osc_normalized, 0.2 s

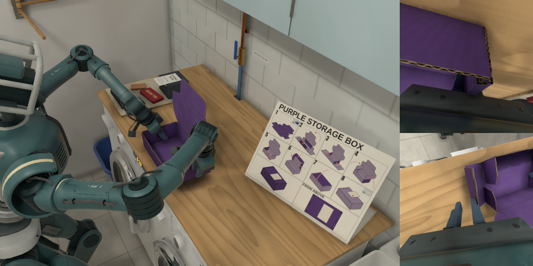R 521 -229 106, 1 28 -96, 1 96 28, 22. L 537 96 22, 50 0 -87, 1 100 0, 9. Base. Camera 90 -1045 980, 38 70 -61, 88 -48 0

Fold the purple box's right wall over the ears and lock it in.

[0.001, 0.128, 0.078, -0.015, 0.001, -0.002, 0.29, 0.000, 0.000, 0.000, 0.000, 0.000, 0.000, 0.85, 0.000, 0.000, 0.000]
